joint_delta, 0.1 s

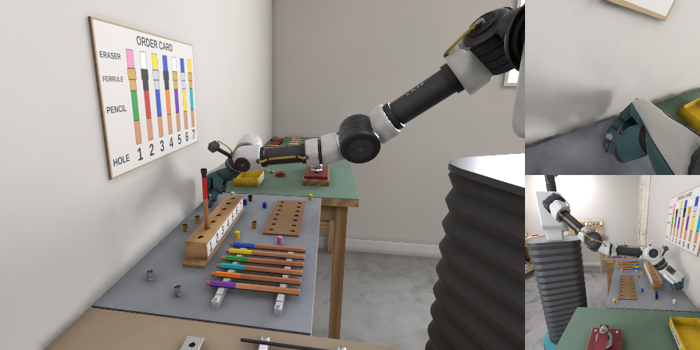R joints 37 31 41 7 -44 60, 573 -605 901, 34 14 -93, 38 -92 0, 2, tips 15 33 125, 16 57 126, 7 44 73, -10 40 65, -22 39 59. Torso joints 439. Base. Camera 612 414 1254, -20 -95 -26, -98 21 -1

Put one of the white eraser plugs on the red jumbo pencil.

R485511554515460498498t500503499i500497499m500500499r500500498l500500499 B500500500
